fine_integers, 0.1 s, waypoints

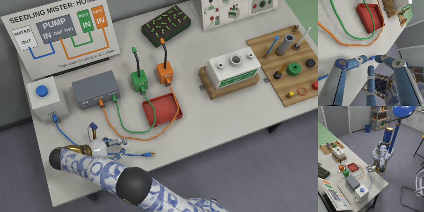R 521 76 102, -12 -79 -60, -91 -16 39, 22, tips 0 -19 147, 17 9 147, -16 9 146. Base. Camera 175 170 1242, 32 -25 -91, -58 -81 2
52084,7604,10207,18598,-12891,4897,2182,0,-1921,14654,1652,922,14650,-1611,931,14641,0,0,0

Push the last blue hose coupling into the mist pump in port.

48948,4928,8207,17072,-15113,3501,2117,0,-1888,14668,1661,928,14646,-1641,954,14611,22,-5,-5
